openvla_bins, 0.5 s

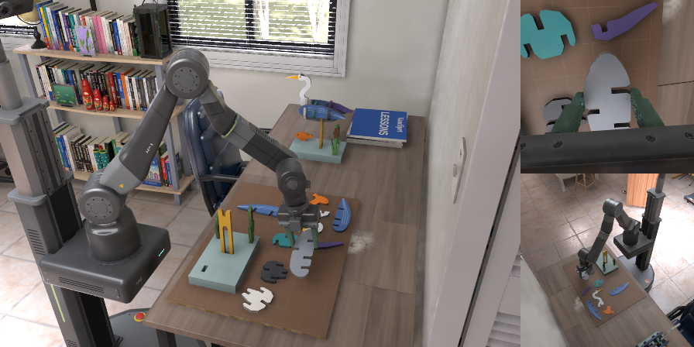R 126 197 1334, 20 84 51, 94 -2 -35, 58. Base. Camera 952, -3 -85 -52

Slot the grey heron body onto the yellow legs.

98 83 112 147 164 70 112 128 128 128
